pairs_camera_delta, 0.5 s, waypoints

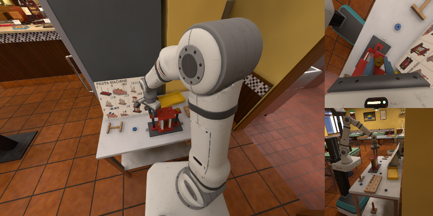R -64 35 681, 0 67 74, -77 -48 43, 27. Base. Camera 721, 0 -66 -75

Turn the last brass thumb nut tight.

position x=+1 y=-1 z=+1 rotation rx=+0.0 ry=+9.2 rz=+9.6 grip=-6 | base forward=+0 left=+0 turn_left=+0.0
